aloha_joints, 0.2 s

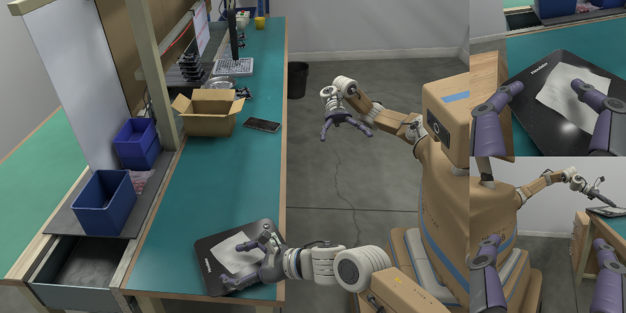R joints 53 62 8 112 -71 63 161, 345 -240 820, -12 99 -7, 99 11 -4, 126, tips 0 -74 146, 0 74 147. L joints 145 48 -112 107 -40 -18 -139, 651 237 792, 86 -27 -43, -29 -96 1, 67, tips 0 41 146, 0 -43 147. Torso joints 99. Camera 533 690 1453, 15 -78 -61, -99 -13 -9
[2.530, 0.833, -1.958, 1.866, -0.704, -0.320, -2.426, 0.53, 0.000, 0.041, 0.146, 0.000, -0.043, 0.147, 0.928, 1.087, 0.134, 1.952, -1.240, 1.100, 2.806, 1.00, 0.000, -0.074, 0.146, 0.000, 0.074, 0.147, 0.099]

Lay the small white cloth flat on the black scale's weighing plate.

[2.615, 0.821, -1.927, 1.875, -0.828, -0.229, -2.354, 0.48, 0.000, 0.038, 0.147, 0.000, -0.038, 0.147, 0.926, 1.087, 0.136, 1.953, -1.240, 1.100, 2.805, 1.00, 0.000, -0.074, 0.146, 0.000, 0.074, 0.147, 0.099]
